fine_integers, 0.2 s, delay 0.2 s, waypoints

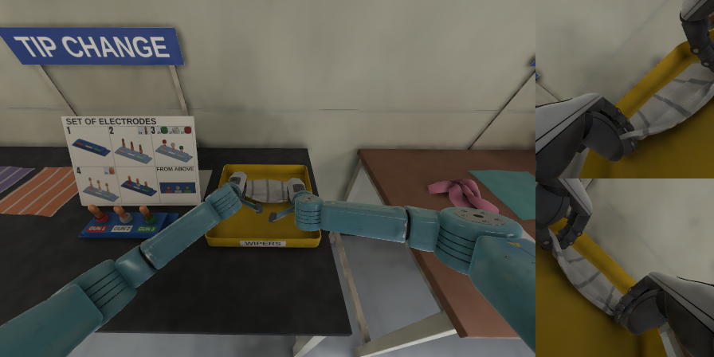R 601 -84 27, 37 0 -93, 93 -1 37, 1, tips 14 40 123, 22 54 126, 5 57 124. L 630 91 29, 37 0 -93, -93 1 -37, 11, tips 15 -30 123, 22 -56 126, 4 -57 125. Base. Head 0 43. Camera 155 0 537, 73 0 -68, 0 -100 0
60142,-8420,2708,20245,20020,3858,85,1431,4011,12254,2161,5447,12556,479,5746,12426,63033,9051,2907,-20048,20274,-3844,1125,1541,-3043,12331,2172,-5591,12567,367,-5745,12535,0,0,0,-15,7505

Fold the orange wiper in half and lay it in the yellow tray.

59603,-8428,3127,20249,20017,3854,4388,1500,1709,12391,2060,7588,12516,422,7616,12495,62543,9158,3194,-20045,20278,-3845,4171,1548,-1786,12437,2072,-7491,12567,367,-7545,12535,21,12,5,-12,7505
